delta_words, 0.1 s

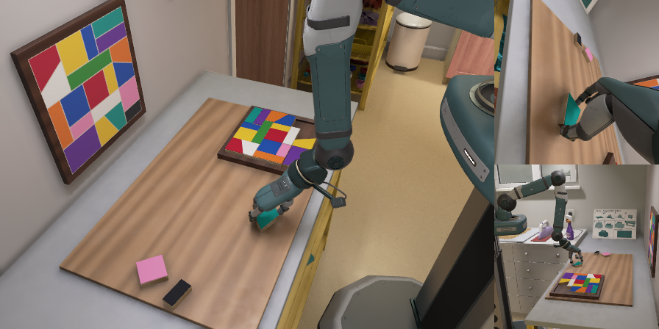R 48 712 628, -11 94 31, -94 0 -34, 33, tips 16 14 124, 15 79 125, 6 45 65. Base. Camera 746, 0 66 75, 100 0 0

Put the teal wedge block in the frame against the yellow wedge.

R right 1 down 1 near 1 tipaway 6 ccw 7 tipleft 2 close 15t499507500i501493499m500500500 B500500500
